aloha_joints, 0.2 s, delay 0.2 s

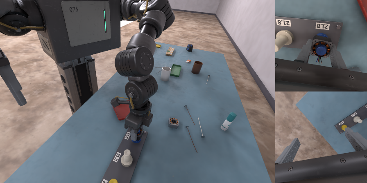R joints -32 140 39 100 -76 39 135, 487 -404 336, 0 0 -100, 0 100 0, 110. L joints 99 -21 -124 61 -60 25 -168, 539 -89 52, 0 0 -100, -28 96 0, 42. Torso joints 721. Base. Camera 745 -339 496, -53 60 -61, 71 70 7
[1.728, -0.361, -2.166, 1.063, -1.052, 0.429, -2.931, 0.38, -0.562, 2.445, 0.674, 1.745, -1.326, 0.676, 2.362, 1.00, 0.721, 0.000, 0.000, 0.000]

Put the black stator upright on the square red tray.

[1.818, -0.342, -2.119, 1.112, -1.090, 0.476, -2.917, 0.29, -0.562, 2.444, 0.675, 1.747, -1.326, 0.675, 2.364, 1.00, 0.721, 0.000, 0.000, 0.000]
